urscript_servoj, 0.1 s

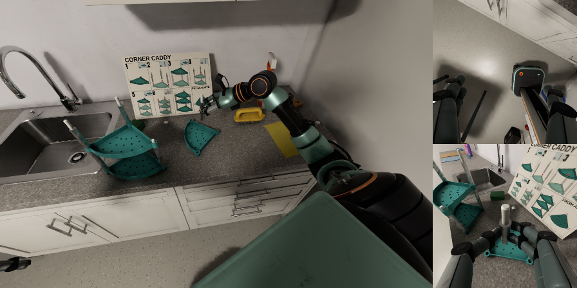R joints 19 45 112 69 -70 74, 595 -286 206, 66 49 -57, 60 -80 1, 8, tips 0 -13 144, 12 15 146, -12 11 146. L joints -15 129 129 -68 55 -53, 381 351 160, 0 0 -100, 0 -100 0, 126, tips 0 75 145, 12 -74 147, -12 -74 147. Torso joints 744. Base. Head -32 48. Camera 121 -43 594, 57 -35 -74, -53 -85 0
servoj([0.3360, 0.7904, 1.9606, 1.2114, -1.2290, 1.2852]) # right
rq_move(238) # right
set_thumb([0.000, -0.013, 0.144]) # right
set_index([0.012, 0.015, 0.146]) # right
set_middle([-0.012, 0.011, 0.146]) # right
servoj([-0.2633, 2.2436, 2.2488, -1.1859, 0.9518, -0.9247]) # left
rq_move(0) # left
set_thumb([0.000, 0.075, 0.145]) # left
set_index([0.012, -0.074, 0.147]) # left
set_middle([-0.012, -0.074, 0.147]) # left
set_torso([0.744])
set_base([0.000, 0.000, 0.0000])
set_head([-0.5577, 0.8371])

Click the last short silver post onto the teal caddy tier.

servoj([0.3867, 0.7006, 1.9720, 1.1939, -1.3249, 1.2527]) # right
rq_move(255) # right
set_thumb([0.000, 0.012, 0.130]) # right
set_index([0.012, -0.010, 0.133]) # right
set_middle([-0.012, -0.006, 0.138]) # right
set_base([0.000, 0.000, 0.0005])
set_head([-0.5564, 0.8372])
